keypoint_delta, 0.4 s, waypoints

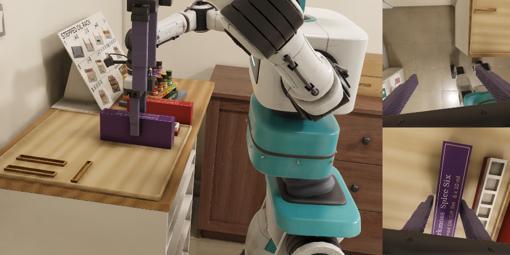R -124 575 1269, 0 100 0, 18 0 98, 56. L -70 264 830, 0 100 0, 4 0 100, 128. Base. Camera 631, 2 41 91, 100 -6 0

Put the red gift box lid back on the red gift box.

R501487500499499501499499501 L500500500 B500500500
